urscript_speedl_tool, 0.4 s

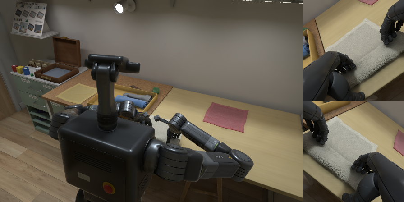R 91 807 863, -21 98 -4, 27 10 96, 62, tips 15 8 124, 21 85 125, 4 85 125, -13 86 121, -28 88 109. L -38 808 926, 11 98 -19, -55 -10 -83, 62, tips 15 -8 125, 21 -85 126, 4 -85 126, -13 -85 122, -27 -88 109. Base. Camera 1602, 0 54 84, 100 1 0

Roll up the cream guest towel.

speedl(in_tool([-0.001, -0.007, 0.027, -0.02, 0.00, 0.00]), a=5) # right
rq_move(91) # right
set_thumb([0.000, 0.000, 0.000]) # right
set_index([0.000, 0.000, 0.000]) # right
set_middle([0.000, 0.000, 0.000]) # right
set_ring([0.000, 0.000, 0.000]) # right
set_little([0.000, 0.000, 0.000]) # right
speedl(in_tool([-0.004, 0.010, 0.025, 0.01, -0.01, 0.00]), a=5) # left
rq_move(90) # left
set_thumb([0.000, 0.000, 0.000]) # left
set_index([0.000, 0.000, 0.000]) # left
set_middle([0.000, 0.000, 0.000]) # left
set_ring([0.000, 0.000, 0.000]) # left
set_little([0.000, 0.000, 0.000]) # left
set_base([0.000, 0.000, 0.000])
